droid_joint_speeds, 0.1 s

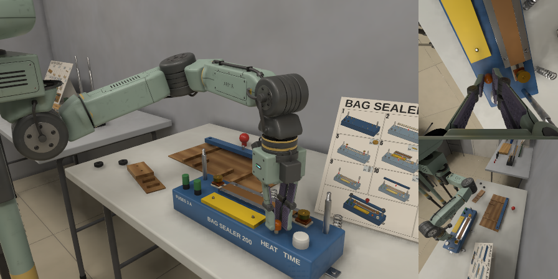R joints 13 105 90 94 -105 -89 5, 490 -465 93, 0 0 -100, 93 -37 0, 15. Torso joints 604. Base. Camera 17 -796 462, 64 69 -33, 73 -69 -4

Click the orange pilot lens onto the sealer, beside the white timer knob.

[0.01, -0.06, 0.04, -0.01, 0.06, 0.04, 0.00, 0.94, 0.000, 0.000, 0.000, 0.00]
